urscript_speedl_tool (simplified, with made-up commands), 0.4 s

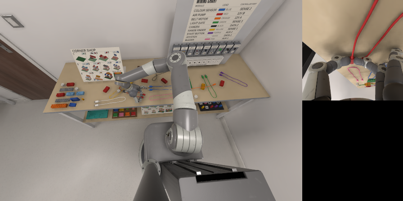R -91 815 471, 44 90 2, 14 -10 99, 6, tips 0 -17 157, 30 115 166, 0 12 159, -30 98 175. Base. Head -4 62. Camera 825, 0 88 47, 100 0 0

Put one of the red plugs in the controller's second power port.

speedl(in_tool([-0.026, 0.005, -0.054, 0.00, 0.00, 0.00]), a=5)
rq_move(255)
set_thumb([0.000, -0.003, 0.001])
set_index([0.000, 0.000, 0.000])
set_middle([0.000, 0.005, 0.004])
set_ring([0.000, -0.006, 0.002])
set_base([0.000, 0.000, 0.000])
set_head([0.00, 0.00])
